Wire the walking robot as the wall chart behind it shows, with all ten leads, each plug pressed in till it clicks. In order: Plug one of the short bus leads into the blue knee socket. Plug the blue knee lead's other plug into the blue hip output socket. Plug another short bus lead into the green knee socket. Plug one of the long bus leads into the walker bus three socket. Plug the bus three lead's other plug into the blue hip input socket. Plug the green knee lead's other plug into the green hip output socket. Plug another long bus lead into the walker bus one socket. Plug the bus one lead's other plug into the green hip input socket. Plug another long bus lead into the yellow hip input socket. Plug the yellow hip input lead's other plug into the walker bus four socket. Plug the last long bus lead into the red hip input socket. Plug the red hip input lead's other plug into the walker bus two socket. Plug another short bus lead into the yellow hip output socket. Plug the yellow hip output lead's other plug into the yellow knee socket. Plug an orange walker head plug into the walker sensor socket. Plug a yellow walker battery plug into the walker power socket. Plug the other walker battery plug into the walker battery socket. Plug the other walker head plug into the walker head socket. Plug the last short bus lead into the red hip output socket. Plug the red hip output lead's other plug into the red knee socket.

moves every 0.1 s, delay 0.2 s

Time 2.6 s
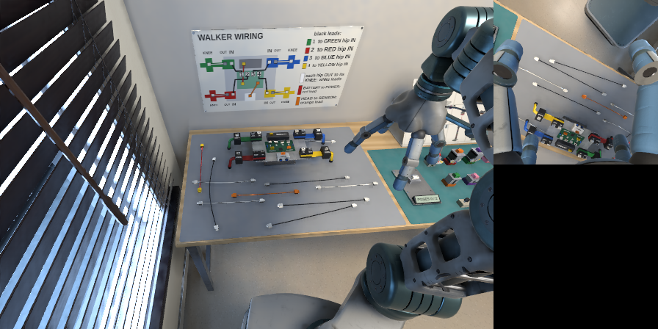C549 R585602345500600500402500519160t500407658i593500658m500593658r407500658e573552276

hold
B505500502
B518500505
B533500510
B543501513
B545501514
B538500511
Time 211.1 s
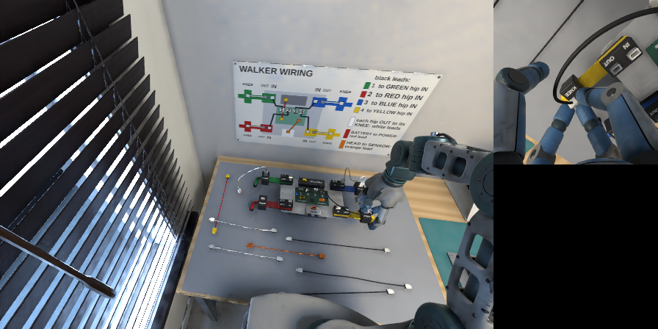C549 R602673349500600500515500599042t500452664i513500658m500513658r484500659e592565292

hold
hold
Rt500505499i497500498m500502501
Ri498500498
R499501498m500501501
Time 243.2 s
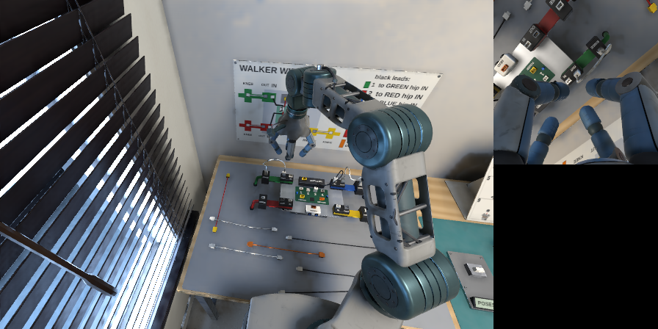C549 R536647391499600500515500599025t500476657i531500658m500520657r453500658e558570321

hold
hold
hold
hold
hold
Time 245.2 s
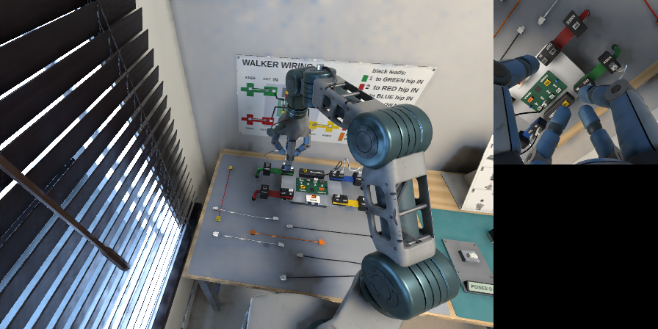C549 R536646391499600500515500599070t500429657i518500658m500518657r481500658e559570323

R517498485500508500500
R528497476500513500500
R535498468499517500500
R540497464499520500500
R542497463500520500500
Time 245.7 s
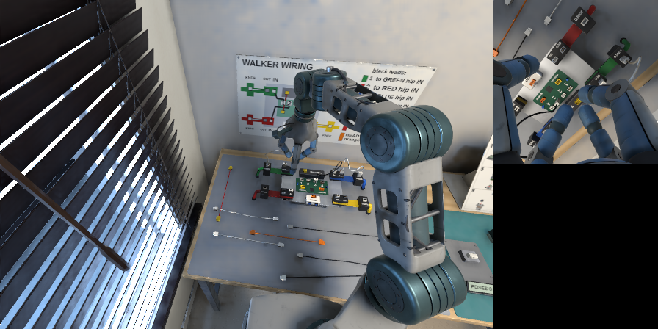C549 R547646382500600500533500594070t500429657i518500658m500518657r482500658e566564314

R542497463500520500500
R542497463499521500500
R542500463499521500500
R541504464499520500500
R540508465499520500500
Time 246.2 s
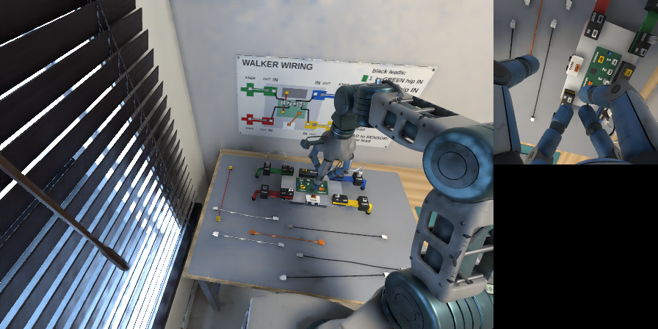C549 R569645362500600501566500575070t500429657i518500658m500518657r482500658e578557293

R539512467499520500500
R538515467499519500500
R537517467499519500500
R537517468500519500500
R538517468500519499500e512501480
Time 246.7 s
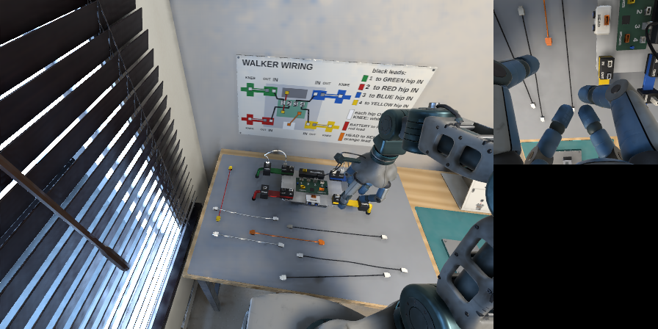C549 R588651345499600500587500550070t500429657i518500658m500518657r482500658e586555279

R538517468500519499500e512502481
R538517467500519500500
R537517468500519500500
R537517468500519500500
R537517468500519500500
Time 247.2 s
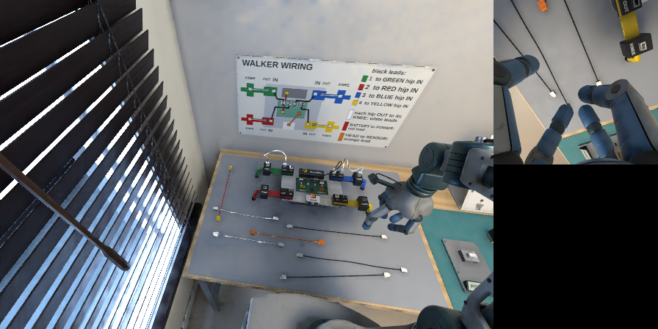C549 R608660328500600500599500516070t500429657i518500658m500518657r482500658e592555269

R536518469500518500500
R530523475499515500500
R522527482500511499500
R513532490500507499500
R505534495
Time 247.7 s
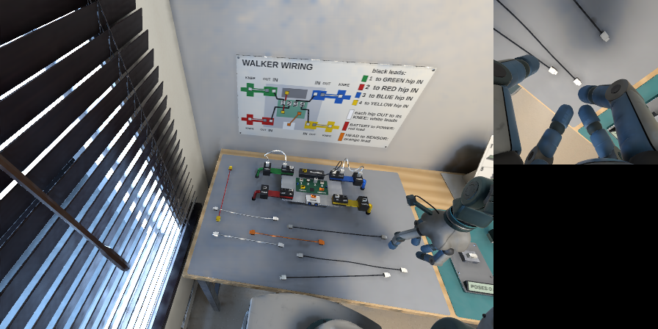C549 R626671312499600500599501484070t500429657i518500658m500518657r482500658e599557268

R501536499
R500536500
R500533500e512517517
R500527500
R500515499
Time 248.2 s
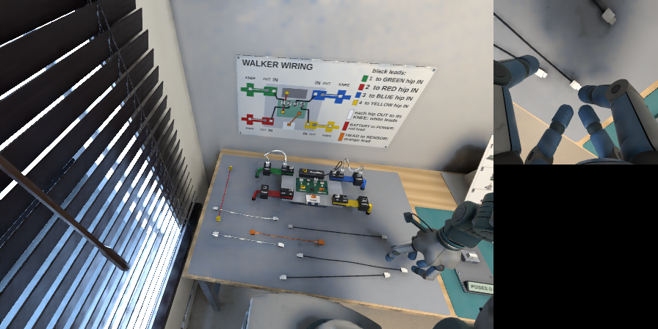C549 R628690310499600499598500480070t500429657i518500658m500518657r482500658e607565279

R500505500
hold
hold
R497503499500498500500
R495506499500496500500
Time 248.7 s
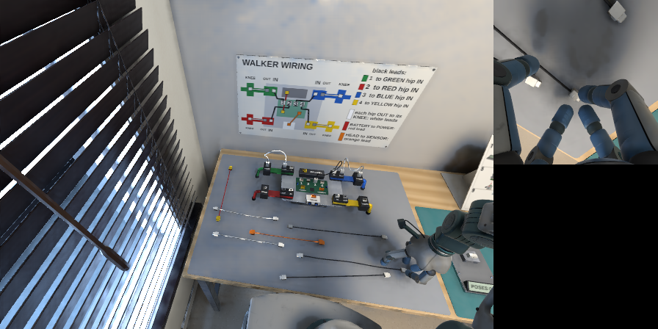C549 R628696310500600500598500480070t500429657i518500658m500518657r482500658e609567281

R496508499
R498508500
R500507500
R502505500
R502504500
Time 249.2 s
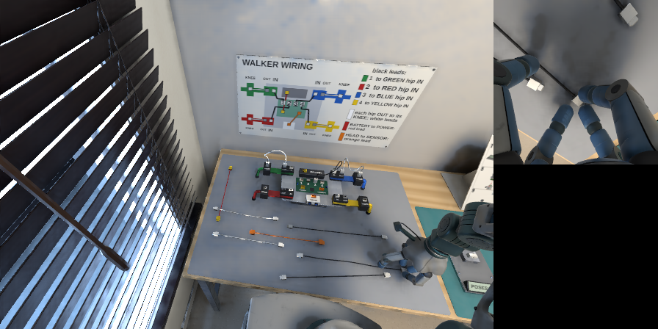C549 R627699310500600500599500484070t500429657i518500658m500518657r482500658e609569283

R502504500
R501504500m500500501
R500504500m500502502
hold
R499504500m500503503
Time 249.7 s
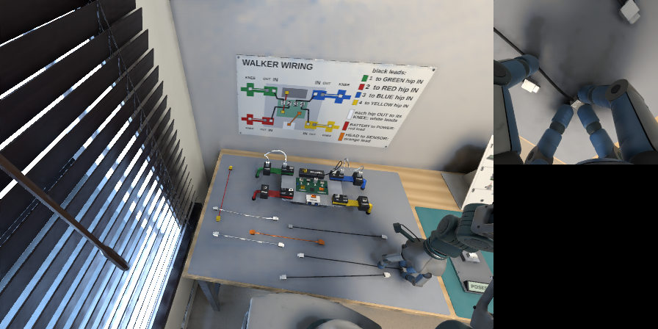C549 R628701310500600500599500484068t500429657i518500658m500516656r482500658e611570284

Rm500504503
Rm500505503
Ri494500500m500507503r506500500
R499504500500500500500m500509504
Ri494500500m500510504r506500500
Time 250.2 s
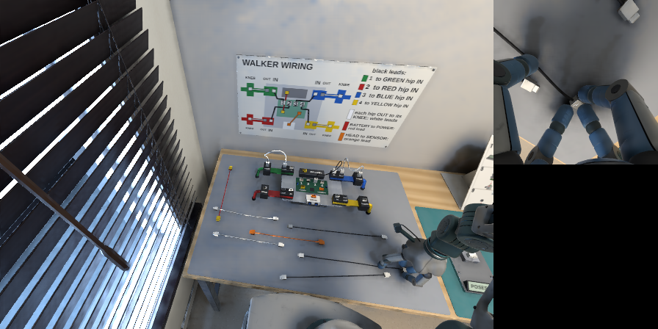C549 R628700310500600500599500484069t500428657i518500658m500516657r482500658e611570284

Ri494500500m500511504r506500500
Rm500510504
Ri494500499m500506501
Ri491500497m500501499r508500498
Ri489500495m500495497r510500496
